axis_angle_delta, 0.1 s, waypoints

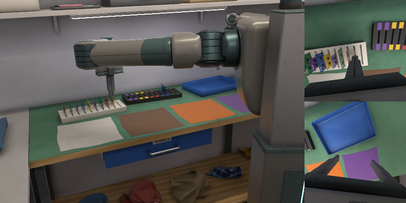R 669 29 159, 0 0 -100, 0 -100 0, 128. L 490 663 71, 0 0 -100, 46 -89 0, 1. Base. Camera -877 389 534, 94 5 -34, 4 -100 -4

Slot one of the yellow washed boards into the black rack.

right position: 0.0 0.0 0.0; rotation: 0.86 -0.48 0.16 0.1
left position: 0.4 -0.4 3.2
